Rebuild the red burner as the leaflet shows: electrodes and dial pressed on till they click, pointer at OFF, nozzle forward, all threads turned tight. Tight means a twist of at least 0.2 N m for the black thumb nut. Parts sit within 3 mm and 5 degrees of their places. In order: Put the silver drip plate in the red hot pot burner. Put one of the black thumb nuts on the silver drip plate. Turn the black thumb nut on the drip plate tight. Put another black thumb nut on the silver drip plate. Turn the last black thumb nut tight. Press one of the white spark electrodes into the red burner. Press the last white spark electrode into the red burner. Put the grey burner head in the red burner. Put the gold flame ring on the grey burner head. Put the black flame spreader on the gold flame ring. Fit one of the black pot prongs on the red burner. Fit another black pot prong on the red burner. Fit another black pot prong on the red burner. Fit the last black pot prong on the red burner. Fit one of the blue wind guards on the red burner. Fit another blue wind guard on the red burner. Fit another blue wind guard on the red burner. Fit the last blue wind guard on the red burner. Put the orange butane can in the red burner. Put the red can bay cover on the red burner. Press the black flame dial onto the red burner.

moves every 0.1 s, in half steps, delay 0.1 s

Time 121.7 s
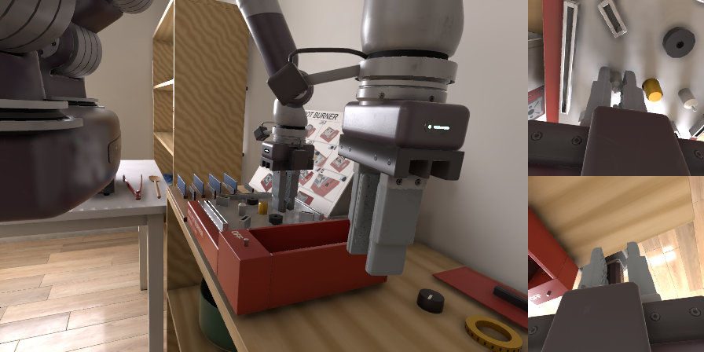C512 R525533310499600500516500401026e482421310 L513551398500600500412500452026e472437397

hold
L498492500
L498480500
L498462502
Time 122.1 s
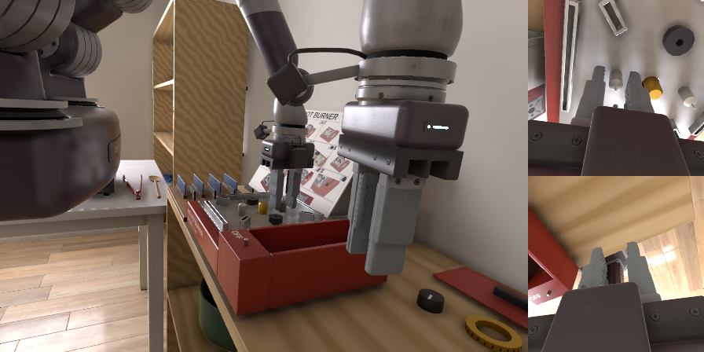C512 R524533311499600500516500401026e482421310 L513550398500600500412500452026e472436397

L498444502
L487442511500494500500
L469454529500480500500
L448470552500464500500
